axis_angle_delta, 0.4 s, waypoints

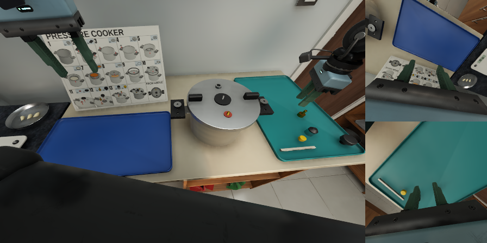R 588 -365 108, 1 0 -100, 98 -18 1, 32. L 397 297 271, 0 0 -100, -46 89 0, 56. Base. Camera 178 13 422, 59 11 -80, 18 -98 0

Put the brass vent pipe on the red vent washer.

right position: 2.3 -7.3 -5.5; rotation: -0.14 -0.08 0.99 4.9
left position: 0.0 0.0 0.0
